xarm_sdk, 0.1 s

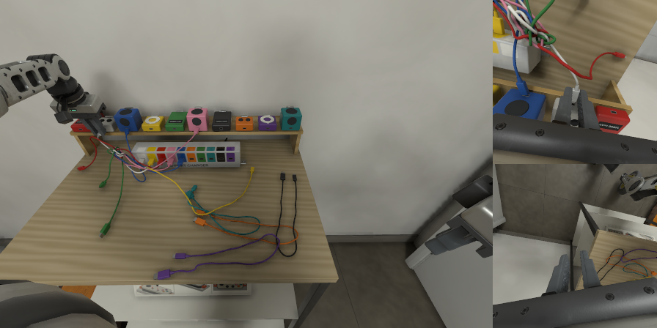R 392 -167 194, 11 14 -98, -78 63 0, 19. L 439 695 128, 21 11 -97, -44 90 0, 11. Base. Head 25 42. Camera 116 35 504, 67 31 -67, 42 -91 0
right.set_servo_cartesian([392.1, -167.1, 193.9, 180.0, 10.2, -128.8])
right.set_gripper_position(145)
left.set_servo_cartesian([439.4, 695.0, 127.6, 179.7, 13.5, -154.2])
left.set_gripper_position(84)
base.move(0.0, 0.0, 0.0)
head.move(24.9, 42.1)

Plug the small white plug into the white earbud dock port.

left.set_servo_cartesian([440.6, 696.1, 128.6, 179.7, 13.5, -154.2])
left.set_gripper_position(0)
base.move(0.1, 0.1, 0.0)
